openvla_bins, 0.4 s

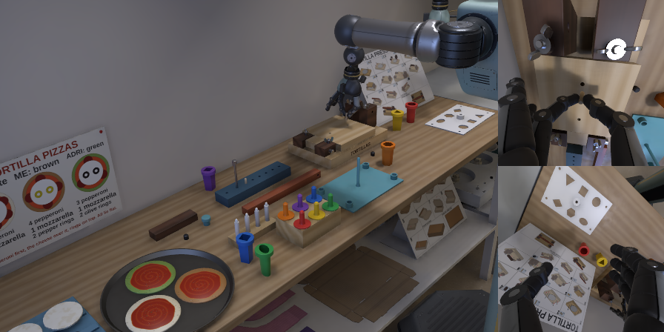R 739 -473 2105, 8 88 47, -14 48 -87, 90, tips 0 -54 145, 23 53 146, 0 53 146, -23 53 147. L 381 -207 2074, -1 85 52, 66 40 -64, 3, tips 0 12 145, 23 -89 140, 0 -9 147, -23 -79 145. Base. Camera 949, -8 -88 -47

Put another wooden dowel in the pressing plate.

128 128 128 128 128 128 182 128 128 128 128 128 128 128 128 128 128 128 128 131 133 133 128 128 128 0 128 128 128 128 128 128 128 128 128 128 128 128 128 128 128
